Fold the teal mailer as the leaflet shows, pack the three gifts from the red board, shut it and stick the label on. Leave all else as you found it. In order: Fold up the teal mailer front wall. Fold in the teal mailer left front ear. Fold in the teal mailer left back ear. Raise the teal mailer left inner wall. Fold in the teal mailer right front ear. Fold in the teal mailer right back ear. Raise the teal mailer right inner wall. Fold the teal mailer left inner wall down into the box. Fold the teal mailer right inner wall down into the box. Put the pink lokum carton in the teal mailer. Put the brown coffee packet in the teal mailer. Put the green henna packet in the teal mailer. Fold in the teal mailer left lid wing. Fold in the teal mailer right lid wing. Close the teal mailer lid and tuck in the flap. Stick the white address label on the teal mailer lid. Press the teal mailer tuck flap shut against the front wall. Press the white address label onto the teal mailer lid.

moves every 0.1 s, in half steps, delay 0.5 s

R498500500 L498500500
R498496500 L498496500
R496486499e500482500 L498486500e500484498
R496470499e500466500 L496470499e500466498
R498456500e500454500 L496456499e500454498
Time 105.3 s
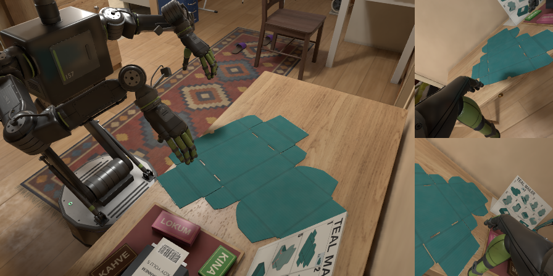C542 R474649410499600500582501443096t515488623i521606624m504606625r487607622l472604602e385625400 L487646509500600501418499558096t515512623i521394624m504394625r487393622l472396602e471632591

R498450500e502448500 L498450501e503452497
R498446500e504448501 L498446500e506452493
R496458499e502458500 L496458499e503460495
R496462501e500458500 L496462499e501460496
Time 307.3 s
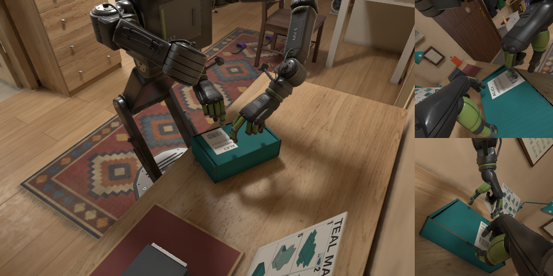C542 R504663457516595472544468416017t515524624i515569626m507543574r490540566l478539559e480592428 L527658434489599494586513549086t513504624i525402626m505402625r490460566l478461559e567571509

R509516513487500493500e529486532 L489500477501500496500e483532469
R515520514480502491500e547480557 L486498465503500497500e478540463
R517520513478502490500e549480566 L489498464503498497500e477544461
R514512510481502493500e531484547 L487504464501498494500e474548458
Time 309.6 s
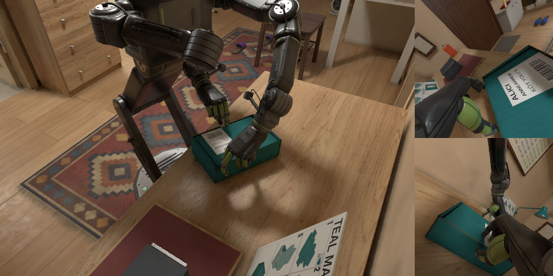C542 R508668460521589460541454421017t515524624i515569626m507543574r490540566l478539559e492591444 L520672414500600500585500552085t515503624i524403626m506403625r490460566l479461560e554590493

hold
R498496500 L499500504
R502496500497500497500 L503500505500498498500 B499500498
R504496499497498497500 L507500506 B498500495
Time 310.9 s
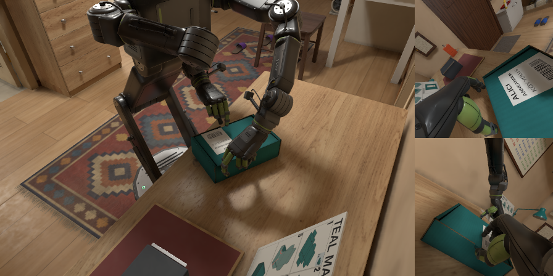C542 R508666458522588458541453422017t515524624i515569626m507543574r490540566l478539559e488589444 L520672414500600500585500552085t515503624i524403626m506403625r490460566l479461560e554589493

R528502505500490500500 L543502511500492498500 B492501477
R530500504500490500500 L545500509500490500500 B491501476
R530502505500490500500 L545500511500490500500 B491501476
R529502507500490498500 L542498513500490498500 B491501477
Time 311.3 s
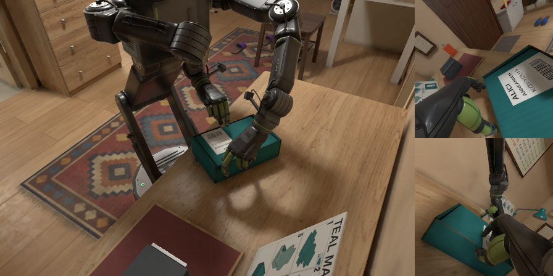C542 R509667458522588458541453422017t515524624i515569626m507543574r490540566l478539559e483586447 L520672414500600500585500552085t515503624i524403626m506403625r490460566l479461560e554589493

R528502505500492498500 L542498513500490498500 B491501477
R528500505500492500500 L541498508500492500500 B491501477
R526500505500492500500e497486497 L539500508498492500500 B492501478
R524502504500492500500e497488497 L539500510499492498500 B493500480
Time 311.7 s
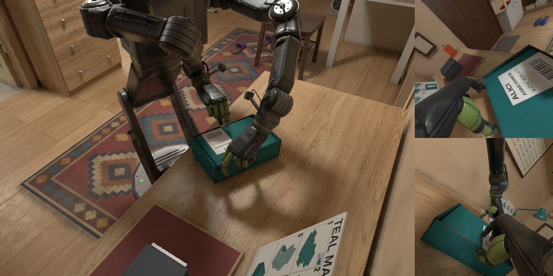C542 R509667458522588458541453422017t515524624i515569626m507543574r490540566l478539559e476584449 L520672414500600500585500552085t515503624i524403626m506403625r490460566l479461560e554589493

R524502504500492500500e495490495 L534500511500492498500 B493500481
R520502503500492500500e495492495 L531498508500492498500 B493501483
R517500504500494498500 L527498509500494498500 B494501485
R515502506500496498500 L525500508500496500500 B495501487
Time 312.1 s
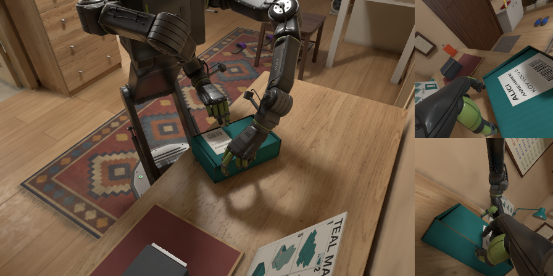C542 R509667458522588458541453422017t515524624i515569626m507543574r490540566l478539559e469582452 L520672414499600500585500552085t515503624i524403626m506403625r490460566l479461560e554589493

R511502505500496500500 L519500507500496500500 B496500489
R508502502500496500500 L513500505 B497500491
R506500501 L507500506500498498500 B498500494
L502500507 B499500496
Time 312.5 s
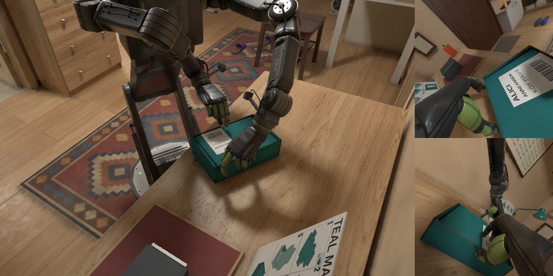C542 R508667458522588458541453422017t515524624i515569626m507543574r490540566l478539559e464580456 L519672414500600500585500552085t515503624i524403626m506403625r490460566l479461560e554588493

hold
hold
R502504499496496499500
R508508494495494497500e489516487
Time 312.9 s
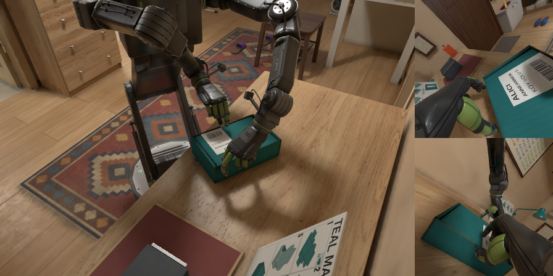C542 R508667458522588458541453422017t515524624i515569626m507543574r490540566l478539559e461580458 L520672414500600500586500552085t515503624i524403626m506403625r490460566l479461560e554589493

R508506492497496497500e479520476
R504502491e477520476
R502500492498500500500e479516478
R502500492e479512478
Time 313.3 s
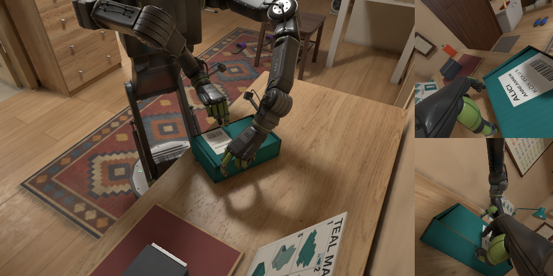C542 R508667458522588458540453422017t515524624i515569626m507543574r490540566l478539559e460580458 L519672414500600501586500552085t515503624i524403626m506403625r490460566l479461560e554589493

R501498494500500500500e480506480
R501492496502500500500e478504480
R498490500504500501500t500502500e475500477
R498488501e476502479
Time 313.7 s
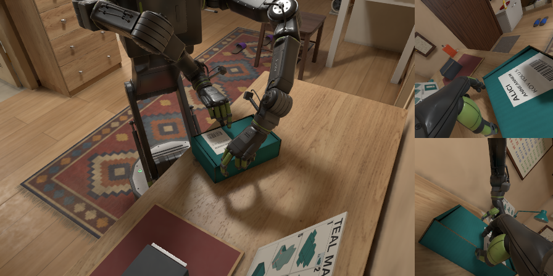C542 R510667456524587457542450424017t515524624i515569626m507543574r490540566l478539559e459583456 L519672414500600501586500552085t515503624i524403626m506403625r490460566l479461560e554589493

R497488503502500500500t500501500e476502479
R497490503502500500500e476504479
R498492501e481506485
R498500501
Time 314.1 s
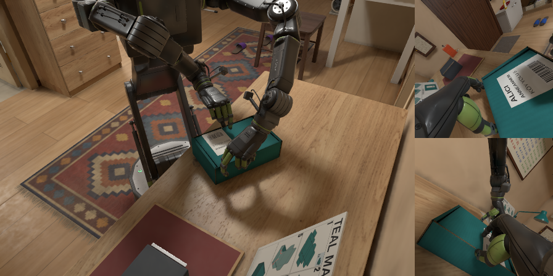C542 R511666454524587457542451424018t515523624i515569626m507543574r490540566l478539559e456585453 L519672414500600500586500552085t515503624i524403626m506403625r490460566l479461560e554589493

hold
hold
hold
hold
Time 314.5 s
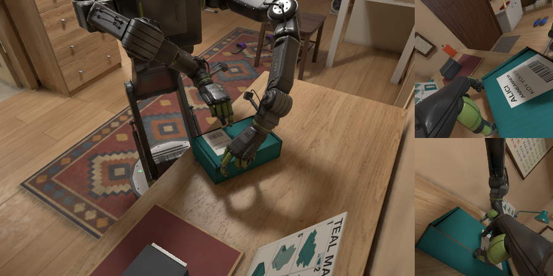C542 R511664454523588458542452423016t515525624i515569626m507543574r490540566l478539559e453585450 L519672414500600501586500552085t515503624i524403626m506403625r490460566l479461560e554588493

R497504503
R499506506
R499506506
hold
hold
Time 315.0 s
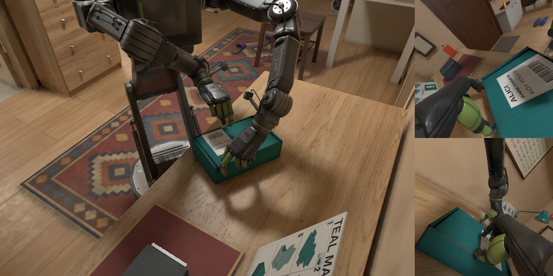C542 R511663454523588459542453423016t515525624i515569626m507543574r490540566l478539559e452585450 L519672414500600500586500552085t515503624i524403626m506403625r490460566l479461560e554589493

R494508509
R490514514e488522491
R493518511t500499500e485530488
R497520503e479532484
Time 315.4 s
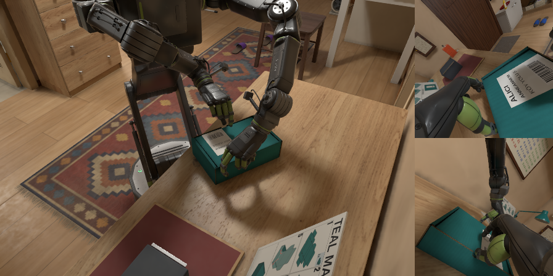C542 R511664455523588459542453423016t515525624i515569626m507543574r490540566l478539559e453586450 L519672414500600501586500552085t515503624i524403626m506403625r490460566l479461560e554589493

R501516494e481526487
R503510488e481516487
R502504492e483506487
Rt500501500e488500491
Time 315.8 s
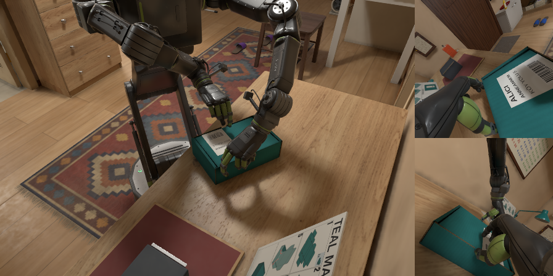C542 R510666456523588459543453423016t515525624i515569626m507543574r490540566l478539559e453588450 L519672414500600500586500552085t515503624i524403626m506403625r490460566l479461560e554589493

hold
Rt500502500
hold
R498498500t500503500e486504490 Li501501499
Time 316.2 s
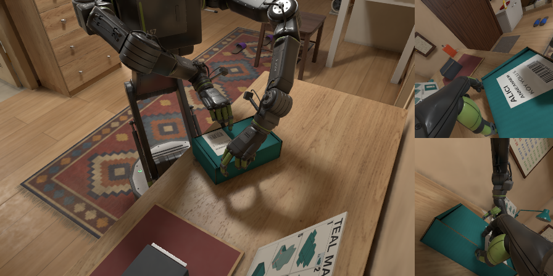C542 R511669455523588459543453423018t515523624i515569626m507543574r490540566l478539559e451593449 L519672414500600500586500552085t515503624i523403626m506403625r490460566l479461560e554589493

R498494500t501503500e481508487
R498492500e481508487
R500492500t501503499e479512486 Li501500500
R500494502500500500500
Rt500503499
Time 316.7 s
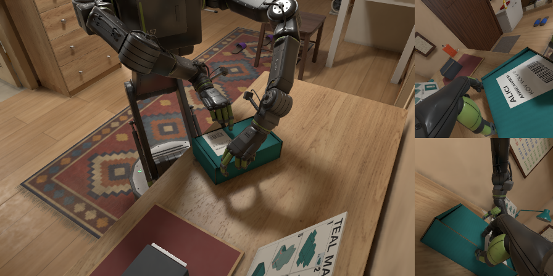C542 R511668455523588459543453423018t515523625i515569626m507543574r490540566l478539559e450593448 L519672414500600500586500552085t515503624i523403626m506403625r490460566l479461560e554589493

hold
Rt499500500
R497502503 Li501500501
R494504507t500498501
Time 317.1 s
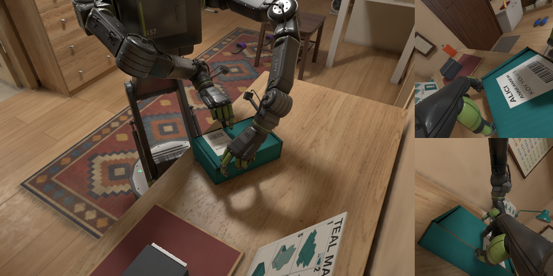C542 R512666454523588459543453423017t515525624i515569626m507543574r490540566l478539559e448595447 L519672414500600501586500552085t515503624i524404625m506403625r490460566l479461560e554589493

R493506511e485516492
R494510509e482524491
R497512503e480526491
R500510498e480522491 Li500501500
R502506492e480518491
hold
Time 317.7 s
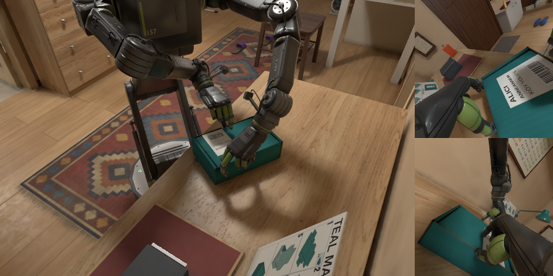C542 R511667455523588459543453423016t515525624i515569626m507543574r490540566l478539559e448596447 L519672414500600501586500552085t515503624i524403626m506403625r490460566l479461560e554588493

Rt500501499
hold
Rt500502499
hold
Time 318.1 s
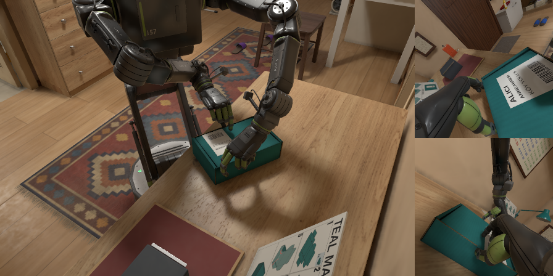C542 R511668455523588459543453423017t515524625i515569626m507543574r490540566l478539559e445601446 L519672414500600500586500552085t515503624i524403626m506403625r490460566l479461560e554589493

R495500503t500503500
R493498504e484508492
R497498497e478516490
R500500492e478514490
R502500492e484506492
hold
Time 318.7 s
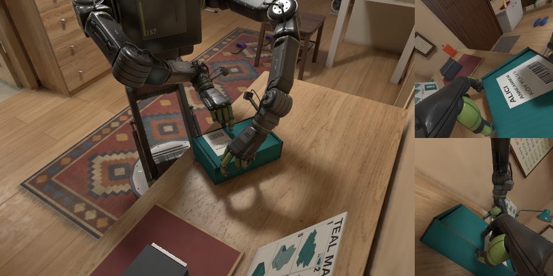C542 R511668454523588459543453423018t515523624i515569626m507543574r490540566l478539559e444602446 L519672414500600500586500552085t515503624i524403626m506403625r490460566l479461560e554589493

R499504498t499503500
Rt499504500
Lt502501500i501501499
R499500498
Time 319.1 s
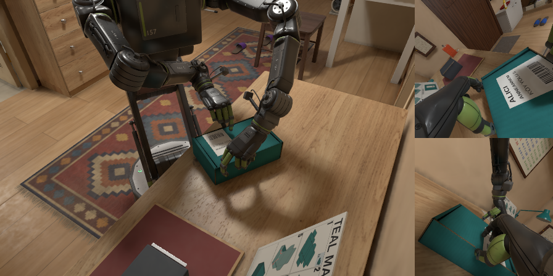C542 R511668454523588459543453423018t516523624i515569626m507543574r490540566l478539559e442604445 L519672414500600500586500552085t514503624i523403626m506403625r490460566l479461560e554589493

R499498498t499505499e485510494
R497496497e479514493
R496494499t499506499e481512493
R498494500t499506499e487504495 Li502501501
Rt499507499 Lt502502500
hold
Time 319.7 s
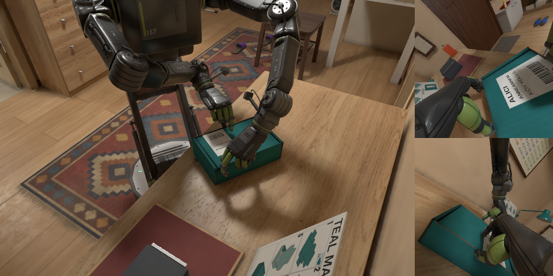C542 R512667453523589459543454423019t515522625i515569626m507543574r490540566l478539559e442604445 L519672414500600500586500552085t514503624i523404625m506403625r490460566l479461560e554589493

Rt499508498 Lt503502500
hold
R498496500t498509498e487506495
R498492500e483508494 Li501500500
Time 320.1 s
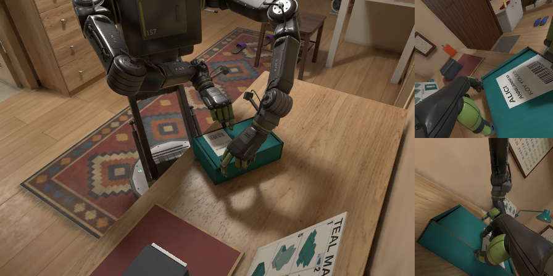C542 R512667453523589459543454423019t515522625i515569626m507543574r490540566l478539559e440607444 L519672414500600500586500552085t514503624i524403625m506403625r490460566l479461560e554589492

R498492500e483508494
R498492500t499509498e483508494
Lt503501500i501500501
Rt499510498
R499498498
Li500502500
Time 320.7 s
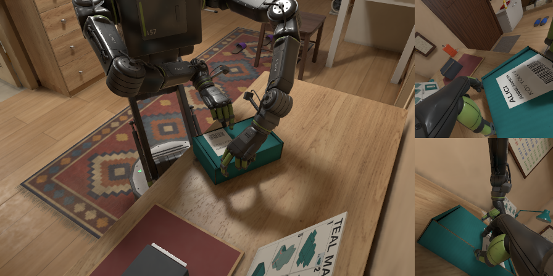C542 R512666453523589460543454423018t515523625i515569626m507543574r490540566l478539559e439608444 L519672413500600500586500552085t514503624i524403625m506403625r490460566l479461560e554589492

Lt504501500
R498502500
R498506500t499510498
R498510500 Li501501500
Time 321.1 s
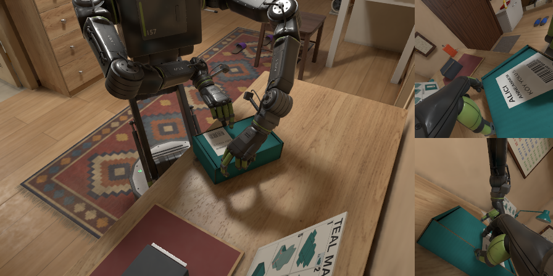C542 R512665453523589460543454422018t515523624i515569626m507543574r490540566l478539559e438610444 L520672413500600500586500552086t514503624i524402626m506403625r490460566l479461560e554589492

R498510500
R498510500
R496508501
R491504510
R483496518 L496500507
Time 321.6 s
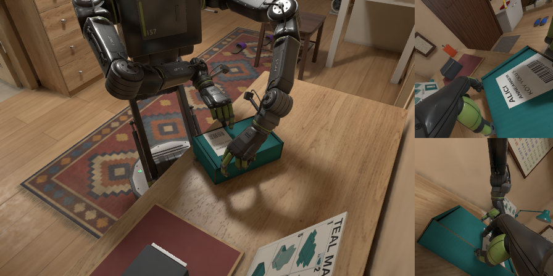C542 R512666453523589460543454422017t515524624i515569626m507543574r490540566l478539559e438610444 L520672413500600500586500552085t515503624i523403626m506403625r490460566l479461560e554589492

R469466517 L500496502
R451440506500498500500t500499500e461458467 L501490496t501494500i500506500m500506500
R433446479503488505500t500493502e420438449 L499474498t498488500i500512500m500512500
R421468455508478508500t501492502e377428442 L497458503t497488500i500511500m500512500
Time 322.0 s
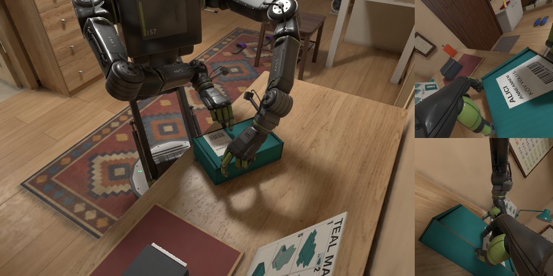C542 R511668454523589460543454423015t515526624i515569626m507543574r490540566l478539559e438612445 L520672413500600500586500552085t515503624i523403625m506403625r490460566l479461560e554589493

R415478445510472511500e346424448 L493454513t498489500i500511500m500512500
R414480447512472511500e341424470 L484462523t499489500i500512500m500512500
R414478447512472511500e332422488 L479478534t500490500i500511500m500511500
R414480447512470511500 L476494545t500491500i500505500m500505500
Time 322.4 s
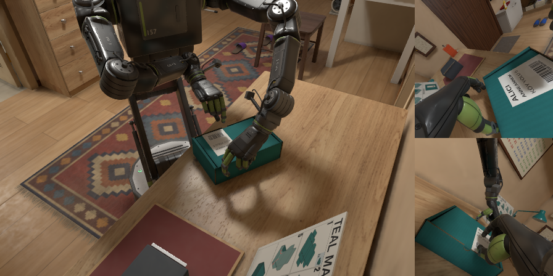C542 R504659455523589460544454423010t514532623i515569626m507543574r490540566l478539559e435609442 L520671413500600501586500551079t518501625i524407626m506406625r490460566l479461560e554589492

R416480448512470511500e346430531 L473502549t500498500i500503500m500504500
R422480451510474509500e370438541 L474502547498502500500t500497500m500502500
R450488471507484504500e430462530 L472504546t500495499i499505499m500504499
R482498491e485486509 L475502543t501482496i499510498m500509498r500500497l500500498
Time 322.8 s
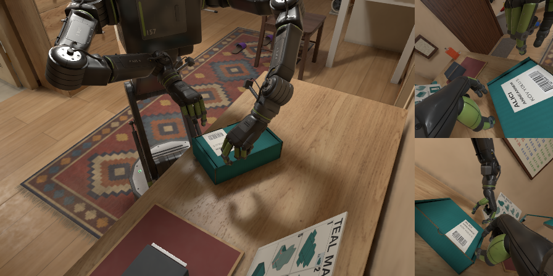C542 R486654444523593472562464431016t515525624i515569626m507543574r490540566l478539559e407593432 L518662415500600500586500552049t515486625i524423626m506422625r490460566l479461560e556582494

Re509498496 L484502529t500499500i500499500m500499500r500500501l501500500
L497502514i500496501m500497501r500500501l500500501
Ll500500501
hold
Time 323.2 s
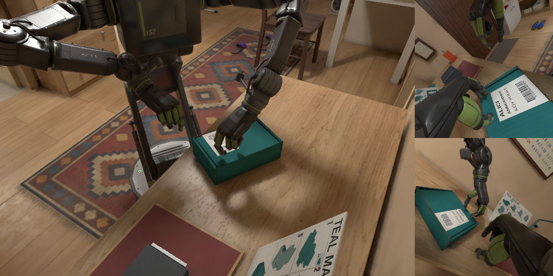C542 R469650433521596483577473442016t515525625i515569626m507543574r490540566l478539559e373579438 L512662424500600500586500551038t515481625i524427626m506428625r490460566l479461560e559576498

hold
hold
hold
R502504507
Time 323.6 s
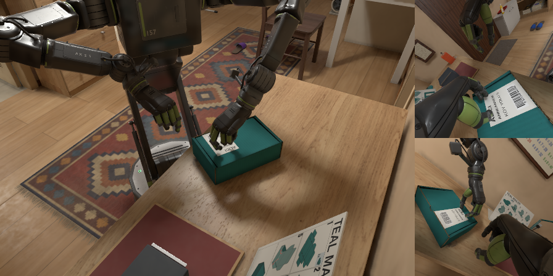C542 R468649432521596485578474443016t515525625i515569626m507543574r490540566l478539559e369577440 L510663429500600500586500551033t515476624i524428625m506429625r490460566l479461560e560574500

hold
R501502504
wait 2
L488504522
L479508542
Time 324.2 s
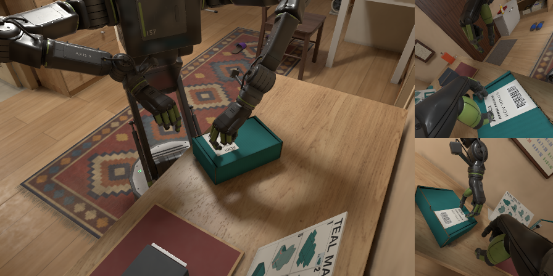C542 R468650433521596485577474443016t515525625i515569626m507543574r490540566l478539559e370577440 L510662429500600500586500551036t515478624i523428626m506428625r490460566l478461560e560574500

L478512546
L479516540
L485522525
L495524511500500498500
L503516505
